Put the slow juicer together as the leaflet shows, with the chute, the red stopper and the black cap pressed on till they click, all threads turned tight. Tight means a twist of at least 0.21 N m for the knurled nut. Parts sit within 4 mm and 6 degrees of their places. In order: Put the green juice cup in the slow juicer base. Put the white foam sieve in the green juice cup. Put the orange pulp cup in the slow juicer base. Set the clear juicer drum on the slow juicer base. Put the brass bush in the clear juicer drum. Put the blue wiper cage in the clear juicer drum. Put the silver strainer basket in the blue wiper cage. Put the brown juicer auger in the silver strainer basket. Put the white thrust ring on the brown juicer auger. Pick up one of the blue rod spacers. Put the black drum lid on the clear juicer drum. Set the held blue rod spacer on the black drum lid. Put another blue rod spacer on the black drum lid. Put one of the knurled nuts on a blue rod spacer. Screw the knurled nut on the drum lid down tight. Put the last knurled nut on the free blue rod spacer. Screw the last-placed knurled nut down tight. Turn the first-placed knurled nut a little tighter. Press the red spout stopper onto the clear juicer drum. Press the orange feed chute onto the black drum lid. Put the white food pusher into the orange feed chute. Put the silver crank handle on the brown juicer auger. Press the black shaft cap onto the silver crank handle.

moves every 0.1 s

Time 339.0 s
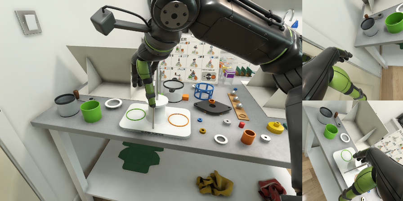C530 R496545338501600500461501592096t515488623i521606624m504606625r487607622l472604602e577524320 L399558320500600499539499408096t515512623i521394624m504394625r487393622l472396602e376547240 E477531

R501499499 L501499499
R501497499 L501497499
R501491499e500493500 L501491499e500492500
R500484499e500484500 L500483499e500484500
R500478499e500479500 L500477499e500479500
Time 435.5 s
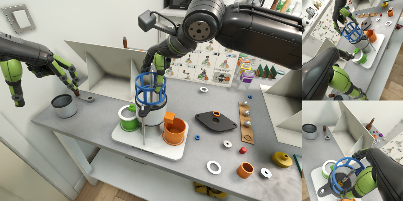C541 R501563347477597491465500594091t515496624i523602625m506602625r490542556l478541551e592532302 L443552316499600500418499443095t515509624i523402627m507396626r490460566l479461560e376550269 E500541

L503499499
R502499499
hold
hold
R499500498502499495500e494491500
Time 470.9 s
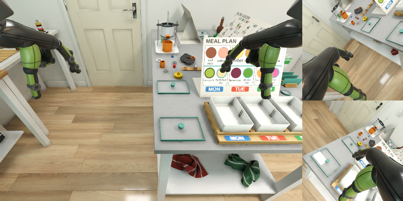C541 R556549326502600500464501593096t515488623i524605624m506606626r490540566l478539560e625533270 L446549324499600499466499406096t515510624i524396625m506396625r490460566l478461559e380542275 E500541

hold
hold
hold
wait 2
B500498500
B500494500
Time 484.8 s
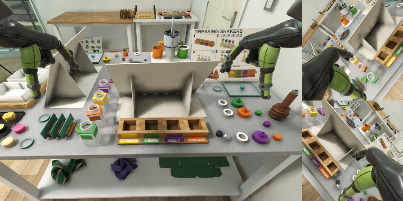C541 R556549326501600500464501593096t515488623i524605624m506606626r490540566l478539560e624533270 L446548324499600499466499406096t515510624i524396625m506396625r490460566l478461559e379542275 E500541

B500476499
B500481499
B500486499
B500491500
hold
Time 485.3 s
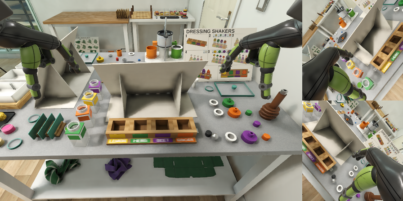C541 R556549326501600500464501593096t515488623i524605624m506606626r490540566l478539560e624533270 L446548324499600499466499406096t515510624i524396625m506396625r490460566l478461559e379542275 E500541

hold
hold
hold
hold
hold
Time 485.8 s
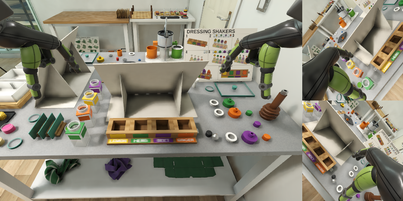C541 R556549326502600500464501593096t515488623i524605624m506606626r490540566l478539560e625533270 L446549324499600499466499406096t515510624i524396625m506396625r490460566l478461559e380542275 E500541

hold
hold
hold
hold
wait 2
R512504506500503501500t500514502i500485502m500489500
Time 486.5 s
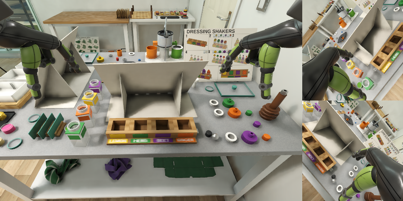C541 R556549326501600500464501593096t515488623i524605624m506606626r490540566l478539560e624533270 L446549324499600499466499406096t515510624i524396625m506396625r490460566l478461559e380542275 E500541

R526509513500506502500t500516502i500484502m500488500
R538514519500508502500i500487500m500489499
R544516523500509503500i500491499m500489499
R546517524500509503500i500490500m500488500
R545517524500509503500t500501498i500489500m500488500
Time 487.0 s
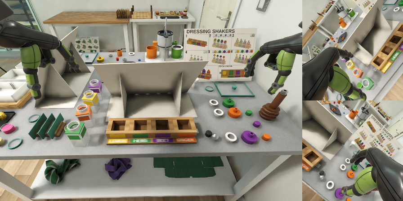C541 R578557338496600499479500598064t515504625i524582625m506585625r490540566l478539560e629541263 L446549324499600499466499406096t515510624i524396625m506396625r490460566l478461559e380542275 E500541

R545517524500510502500t500508499i500495500m500490500
R545517524501510502500t500510500i500496500m500495500
R545516524501510503500t500501500i500499500m500499500e503505493
R546516524500510503500t500503500i500496500m500497500l501500499
R546516524501510502500t500504500i500499500m500498500l501500500
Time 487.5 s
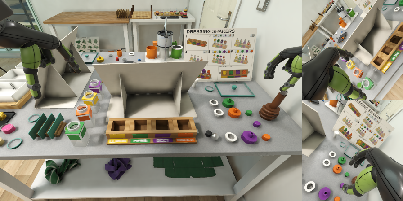C541 R603567352491600500498500600049t515512625i524576625m506577625r490540566l479539559e631545260 L446549324499600499466499406096t515510624i524396625m506396625r490460566l478461559e380542275 E500541

R545517524501510502500
R544517524500510503500t500502500m500499500
R544516524500510503500t500506499i500497499m500497499r500500499l500501499
R543516524501510502500t500502500i500501500m500501500r500500501l500501500
R541515523501509502500
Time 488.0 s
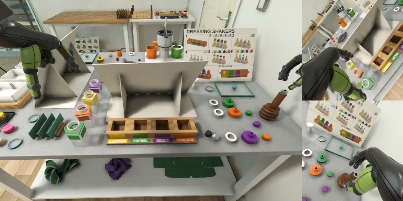C541 R627578365486599502516501599042t515518624i524575625m506576625r490540566l479540559e629548266 L446549324499600499466499406096t515510624i524396625m506396625r490460566l478461559e380542275 E500541

R533511518501508502500m500502501r500500501l500500501
R523507513501506501500e493496513
R511503507e496497509
hold
hold
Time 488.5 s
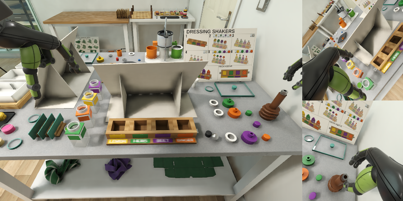C541 R636581370484599503523501597044t515517625i524577625m506577625r490540567l479539560e626548272 L446549324499600499466499406096t515510624i524396625m506396625r490460566l478461559e380542275 E500541

hold
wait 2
R498497499
R498497500
hold
hold
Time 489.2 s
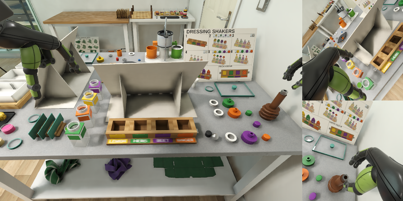C541 R636581370485599503523500597044t515517625i524577625m506577625r490540567l479539560e626547272 L446549324499600499466499406096t515510624i524396625m506396625r490460566l478461559e380542275 E500541

hold
R499507499
R499516499
R500521499
R500520499
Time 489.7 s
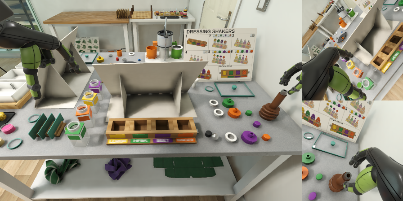C541 R636588370485599503523501597044t515517625i524577625m506577625r490540567l479539560e627550271 L446549324499600499466499406096t515510624i524396625m506396625r490460566l478461559e380542275 E500541

R499520499
R499520498
R499519498
R500517499
R500510499
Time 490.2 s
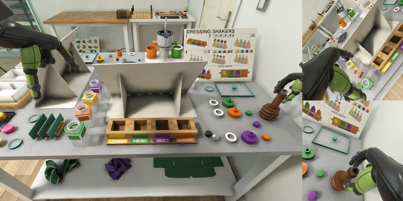C541 R636598370485599503523501597044t515517625i524577625m506577625r490540567l479539560e627553270 L446549324499600499466499406096t515510624i524396625m506396625r490460566l478461559e380542275 E500541

hold
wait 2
Rt500506500i500495500m500495500
hold
Rt500505500i500495500m500495500
Rt500505500i500495500m500495500
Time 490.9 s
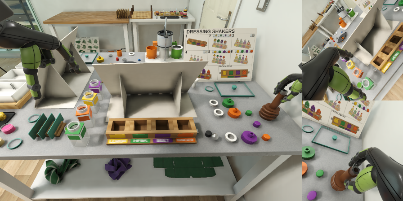C541 R636599370485599503523500597034t515522625i524572625m506572626r490540567l479539560e627554270 L446549324499600499466499406096t515510624i524396625m506396625r490460566l478461559e380542275 E500541

Rt500504500i500495500m500495500
Rt500504500i500495500m500494500
Rt500505500i500495500m500494500
Rt500500499i500495500m500494500
Rt500499500i500495500m500494500
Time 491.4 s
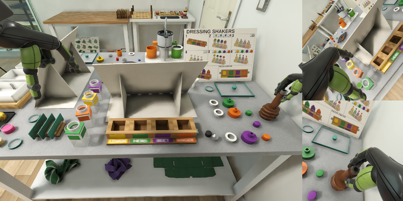C541 R636599370485599503523500597022t515526625i524565626m506564626r490540567l479539560e627554270 L446549324499600499466499406096t515510624i524396625m506396625r490460566l478461559e380542275 E500541

Rt500509498i500497499m500497498r500500499
Rt502526493i499492497m500492496r500500497l500500498
Rt504539484i498485494m499486492
Rt505540481i497481492m499482490r500500497l501500497
Ri496479492m499480490r500500497
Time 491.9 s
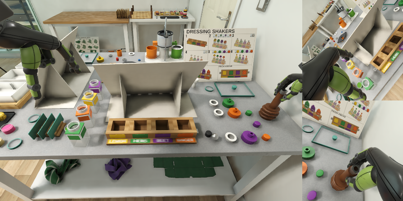C541 R636599370485599503523500597018t515530624i525564625m506563625r490540564l478539558e627554270 L446549324499600499466499406096t515510624i524396625m506396625r490460566l478461559e380542275 E500541

Rr500500497l501501498
Rr500500497l501500498
Rr500500497l500500498
R499491499
R499477499i497478491r500501497l500500498
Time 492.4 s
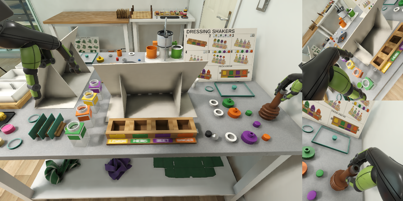C541 R636598370485599503523500597017t515531624i523564626m506563626r490540559l479540554e627554270 L446549324499600499466499406096t515510624i524396625m506396625r490460566l478461559e380542275 E500541

R498460499
R498448499t505537482l500501498e496481507
R495445497500499500500
R488446494500498500500t506537482r500501499
R480451488500496500500
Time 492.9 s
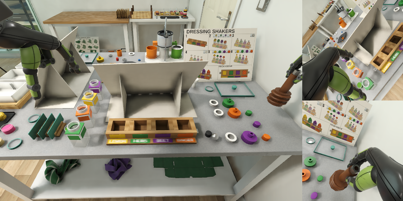C541 R634574369484599503522500598017t515531624i524564626m507563626r490541557l478541552e626545272 L446549324499600499466499406096t515510624i524396625m506396625r490460566l478461559e380542275 E500541

R471457483500494500500r500501499l500501499
R463465479499492500500
R459470477499491500500
R457473476500491500500r499501499e503493491
R456475476500491501500e502492492
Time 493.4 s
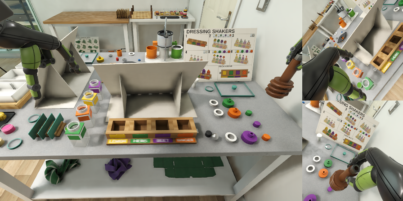C541 R615555359485599501508500600017t515531624i524564626m507563626r490542556l478542551e628541267 L446549324499600499466499406096t515510624i524396625m506396625r490460566l478461559e380542275 E500541

R456475476500490501500
R456475476500490501500
R456474476500491500500
R456474476499491500500
R456474476499490500500
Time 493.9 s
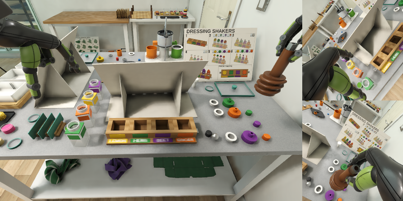C541 R594543348484599499493500600017t515531624i524564626m507563626r490543555l478542551e627537266 L446548324499600499466499406096t515510624i524396625m506396625r490460566l478461559e380542275 E500541

R457475476500490501500
R457475476500491501500e493484506
R457475475499491500500
R457474476500491500500
R458475477500491501500
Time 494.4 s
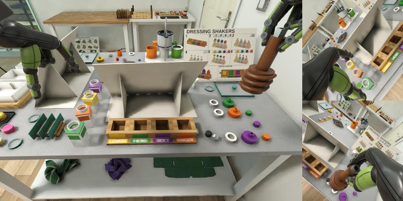C541 R569529334484599496474500596017t515531624i524564626m507563626r490543555l478542551e623529270 L446549324499600499466499406096t515510624i524396625m506396625r490460566l478461559e380542275 E500541

R464478479500492501500
R473484484500494500500
R483489490500496500500
R493494495
Rt507537482m499479489
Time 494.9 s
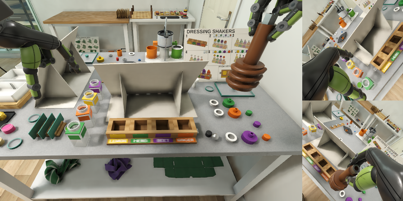C541 R556522327485599494464500593017t515531624i524564626m507563626r490543555l478542551e619524274 L446549324499600499466499406096t515510624i524396625m506396625r490460566l478461559e380542275 E500541

R501499499
hold
hold
hold
R501499499
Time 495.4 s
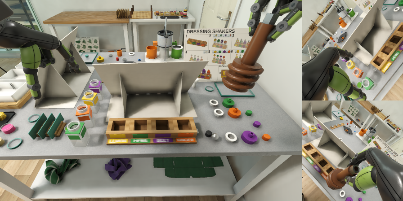C541 R556522327484599494464500593018t517530624i525564625m512563626r490543555l478542551e619524273 L446549324499600499466499406096t515510624i524396625m506396625r490460566l478461559e380542275 E500541

hold
Rm494478488
R500499498
Rm498481490
Ri495473489m504495498
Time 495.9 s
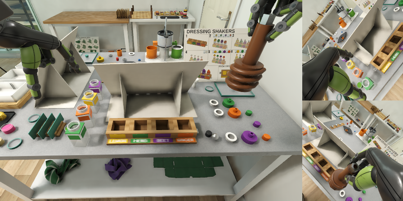C541 R556522327484599494464500593010t520534623i525567626m503551620r490543555l478542551e619524273 L446549324499600499466499406096t515510624i524396625m506396625r490460566l478461559e380542275 E500541

Rt501534483i495470487m503499500 B500503500
Rt497532485i498468487 B500507500
Rt493531485m500502502 B499512500
B499517500
Rt493532484 B499522500
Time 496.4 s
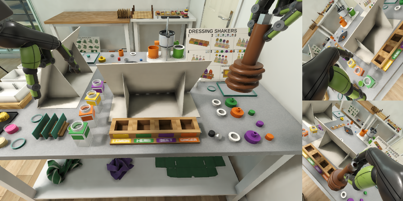C541 R556523327484599494464500593009t523535623i521569626m505550621r490543555l478542551e618524273 L446549324499600499466499406096t515510624i524396625m506396625r490460566l478461559e379542275 E500541

B499526500
B499530501
Rt494531484 B499535501
B498539500
B498543500
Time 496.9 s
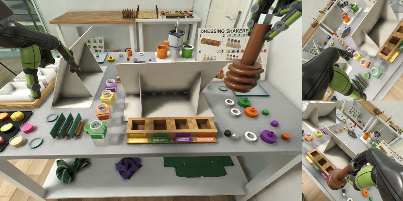C541 R556523327484599494464500593010t519535623i521569626m505551621r490543555l478542551e618524273 L446549324499600499466499406096t515510624i524396625m506396625r490460566l478461559e379542275 E500541

Rt495531484i498467486 B498547500
Rt495531485m501501501 B498551501
B497554501
Rt504528486i492472488m501495498 B497557501
Rt509526488i491475489m500491496 B498560500
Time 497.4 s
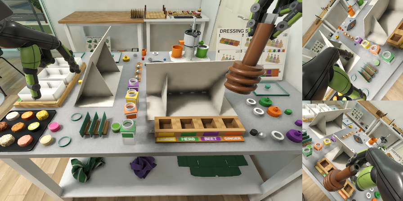C541 R556522327484599494464500593006t505539621i529563625m506557624r490543555l478542551e619524273 L446549324499600499466499406096t515510624i524396625m506396625r490460566l478461559e380542275 E500541

Rt513525488 B498563500
B497565500
Rt514526488i491475488m500490495 B497566501
Rt515527487 B497567501
Ri490474487 B497569501
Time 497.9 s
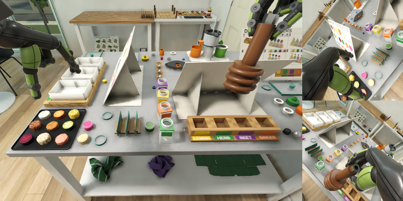C541 R556522327484599494464500593006t506538621i531562625m505556623r490543555l478542551e619524273 L446549324499600499466499406096t515510624i524396625m506396625r490460566l478461559e380542275 E500541

Rt516528487 B497570500
B497570500
Rt517528486i489473486m500492496 B497570501
Rt518529485 B497570501
B497570500
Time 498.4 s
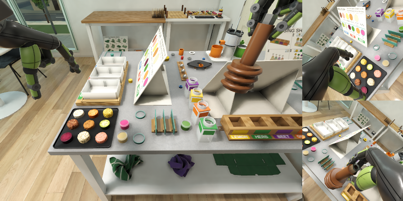C541 R556522327484599494464500593008t510536622i527566626m505555623r490543555l478542551e615524273 L446549324499600499466499406096t515510624i524396625m506396625r490460566l478461559e376542275 E500541

Rm500498499 B497569500
Rt502522488i499487496m500492496r500501500 B497567501
B497565501
R501500499t497492506i503504503m501503505r500498511l501497509 B497564501
Rt498492506i502500502m500504506 B497562500
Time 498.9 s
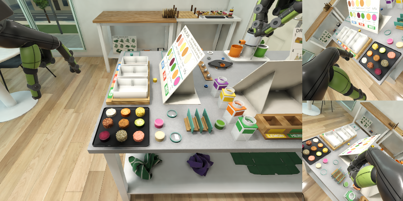C541 R556522327484599494464500593000t517549619i522556624m506547620r490543556l478542551e616524273 L446549324499600499466499406096t515510624i524396625m506396625r490460566l478461559e377542275 E500541

Rt498495504i501499501m500503504r500498508 B498559500
Ri500495500 B501476500
R502499499i500495500
Ri500495500
Rt500514495i498493497m499493497r500500499l500501499
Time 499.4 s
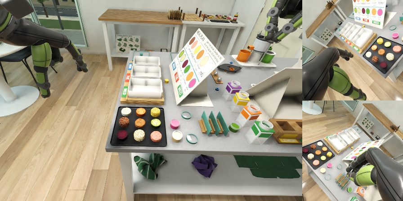C541 R565522326486599495464500593000t517542624i524553626m506551625r490540566l479539560e633528270 L454549324500600500466500406096t515510624i524396625m506396625r490460566l478461559e395540282 E500541

Rt502528486i496487493m498486492r500500497l501500497
Rt504537478i495482490m498482489l501500497
Rr500500497l501500497
Rt504533479i497483491m497486490r500500497l501500497
Rt504526482i495484492m498493495r500500497
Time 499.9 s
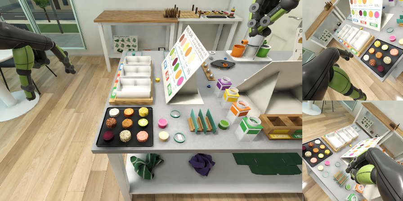C541 R554521326487599494464501593000t515554619i523550624m505540619r490540562l479539556e621523274 L444550324501600499466500406096t515510624i524396625m506396625r490460566l478461559e382543273 E500541

Rt504523484m498495497r500500497l500500498
R515503502500500502500t506524483r500501497l500500498 L515497502500500502500 B501497500
Rt506525482m498498500l500501498
R488498499t506525482i502489495m497498501r500501498l500501498 L489501500
Rt505525481i503489495m497499501r500501498
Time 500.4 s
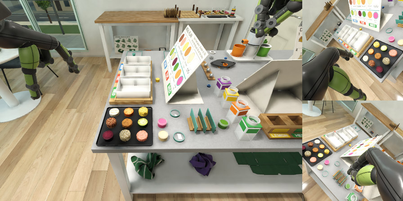C541 R555522327484599494464500593000t514552619i521548623m504537617r490541558l479540552e617524274 L445549324499600499466499406096t515510624i524396625m506396625r490460566l478461559e378543274 E500541

Rt504523482i501490495m497499499l500501499
Rt501520485i497494498r500501499l500501499 E493501
R504499499500500500500m496498497r500501499l500501499 E471504
Rt502519486r499501499 E439508
R500499499t502518486i498494497m497498497r499501499l500501500 E405513
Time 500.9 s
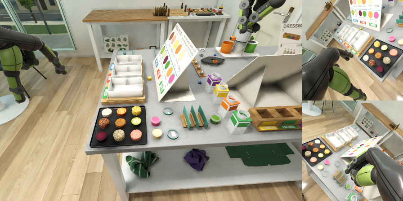C541 R549522330485599493458500591000t517554617i526547624m505538617r490542556l478541551e615524281 L439549321499600499472499404096t515510624i524396625m506396625r490460566l478461559e377543267 E496542

Rt502517487m497499498 L499499498 E379516
Ri498494498m497499498r500501500 E365518
Rt502516488m497499498 E364517
Rt503516488 E377516
Rm498500499 E403512
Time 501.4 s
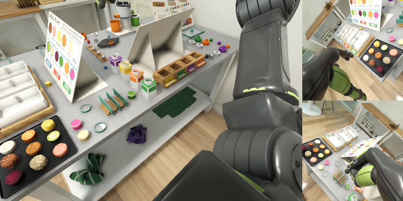C547 R471520337494599485409500541000t517553617i526547624m504538615r490543556l478542551e553522345 L395547258500600499543499410096t515510624i524396625m506396625r490460566l478461559e383541176 E455547

Rt503516489i498493497m498500499 E438508
hold
hold
hold
Rt504516490m498500500
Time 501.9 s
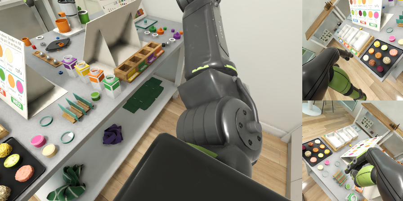C548 R449520329497599484402500520000t517554617i526547624m504539614r490543556l478542551e527521354 L391546235500600499561499421096t515510624i524396625m506396625r490460566l478461559e398540153 E443549

hold
Ri498493498
Rt504515491i499493498m500502500r500500499l500500499
Rt502508496i499496499m496506503r500501498l500501498 B500500496
Rt501501500i499499500m496509505 B500500489
Rt500493504i500503500m496510506r500501498l500501498 B500500479
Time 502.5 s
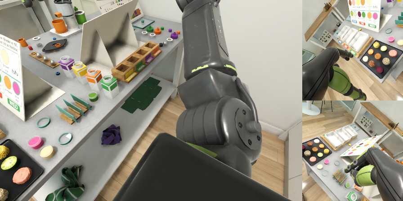C548 R449520329497599484402500520000t516554617i528549625m504545617r490544554l478543549e527521354 L391546235500600499561499421096t515510624i524396625m506396625r490460566l478461559e398540153 E443549

Rt500486507i501506501m498510505r500501498 B500500470
Rt500486506i501507501r500500501l501499501 B500500461
Rm500504502r500499504l501498504 B500500453
Rt501499501i502504501m501499501r500498505l501498505 B500500445
Rt503518492i499495498m501490497r500498504l501498504 B500500438
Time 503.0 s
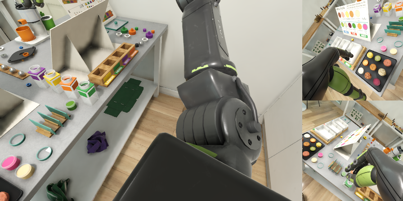C548 R449520329497599484402500520000t516541624i527552626m502553622r490542558l478541553e524521354 L391546234500600499561499421096t515510624i524396625m506396625r490460566l478461559e400540150 E443549

Rt505533482i496487494m500484493r500499501l501499501 B500500432
Rt504530482i496488494m501485493r500501498l500501499 B500500428
Rt503516491i497495497m500493497r500501497l500501498 B500500424
Rt500508496i499499499m497500501l500501498 B500500421
Rt498500499i500503501m497504503r500501498l500501498 B500500419
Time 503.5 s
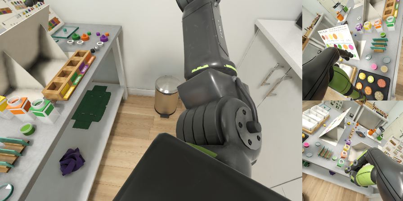C548 R449520329497599484402500520000t516550620i527548625m505543619r490542556l478542551e524521354 L391546234500600499561499421096t515510624i524396625m506396625r490460566l478461559e400540149 E443549

Rt498492503i501507502m498508505r499501498l500501498 B500500418
Rt498490503i502507502m499508505r499501499l500500499 B500500419
Rr500499502l501499502 B500500421
Rr500499504l501498503 B500500424
Ri500501500m500503501r500499504l501499504 B500500428
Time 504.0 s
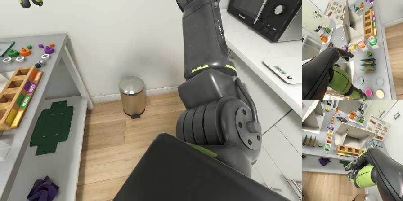C548 R449520329497599484402500520000t515541623i528554627m503551624r490542558l478541552e524521354 L391546234500600499561499421096t515510624i524396625m506396625r490460566l478461559e400540150 E443549

Rt501510496i497495498m500495497r500499503l501499503 B500500433
Rt503526488i495488495m501487493 B500500438
Rt505534480i494485491m500484490r500500499l500500499 B500500445
Rt504525486i497491494m499488493r500501497l500501498 B500500453
Rt501516491i500493496m496492495 B500500461
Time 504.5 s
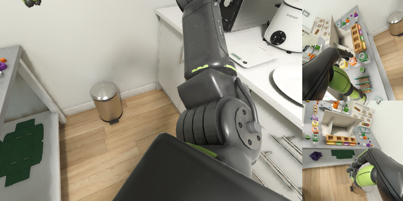C548 R449520329497599484402500520000t517548620i526550625m508549623r490542558l478541553e525521354 L391546234500600499561499421096t515510624i524396625m506396625r490460566l478461559e399540151 E443549

Rt500507496i503495498m496496498r500501497l500501498 B500500469
Rt498497501i499504502m498501501l500501498 B500500479
Rt499486505i500507503m500507504r500501498l500501498 B500500489
Rt499487505m501507503r499500500l501500500
Rr500499502l501499502
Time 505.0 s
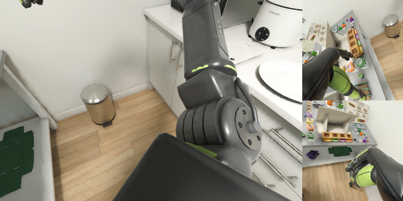C548 R449520329497599484402500520000t516548620i526554627m504549623r490543556l478542551e527521354 L391546234500600499561499421096t515510624i524396625m506396625r490460566l478461559e398540153 E443549

Rr500499503l501499503
Ri500499500m500501501r500499503
Rt500510496i498493497m499494497r500499503l500499502
Rt499494502i499497500m500501501r500498507l500498507
Rt499493502m501502501
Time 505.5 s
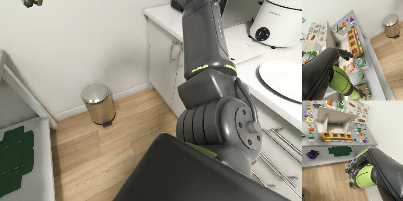C548 R449520329497599484402500520000t514542622i525551626m504551624r490540563l478539557e527521354 L391546234500600499561499421096t515510624i524396625m506396625r490460566l478461559e398540153 E443549

hold
Rt500498501
Ri499499500m501499500
Rt501499500m501502500 E507500
Rt502514494i497491496m500494496r500501499l501500498 E530500
Rt504528486i495484492m499487492r500500497l501500497 E562500
